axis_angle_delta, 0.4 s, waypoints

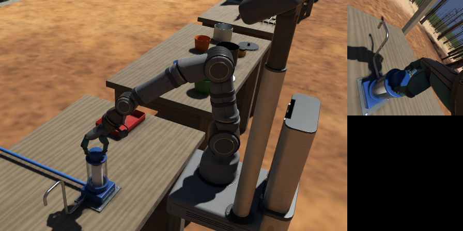R 448 166 197, -1 -1 -100, 89 46 -1, 36, tips 13 15 104, 18 65 105, 3 63 105. Base. Camera -116 993 1003, 28 -79 -55, -92 -38 7

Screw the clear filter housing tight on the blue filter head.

position: 0.0 0.2 0.0; rotation: 0.01 -0.02 -1.00 27.1; gripper: 2.1; thumb: 0.4 3.2 -1.1; index: -0.1 -2.3 -0.6; middle: 0.1 -1.1 -0.3
base: 0.0 0.0 0.0
